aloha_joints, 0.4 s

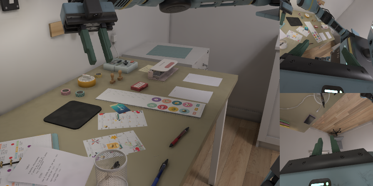R joints 103 15 -64 43 -73 90 106, 634 -82 354, -10 65 -75, -98 -20 -4, 26. L joints 95 35 -31 105 -56 86 6, 388 92 580, -18 -87 -45, -91 -2 41, 110. Torso joints 470. Camera 718 470 527, -27 -87 -42, -95 30 0
[1.656, 0.606, -0.536, 1.830, -0.976, 1.497, 0.097, 1.00, 1.796, 0.269, -1.112, 0.750, -1.266, 1.571, 1.857, 0.23, 0.470]

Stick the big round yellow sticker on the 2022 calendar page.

[1.656, 0.606, -0.536, 1.831, -0.976, 1.497, 0.097, 1.00, 1.753, 0.354, -1.169, 0.849, -1.183, 1.413, 1.658, 0.23, 0.471]
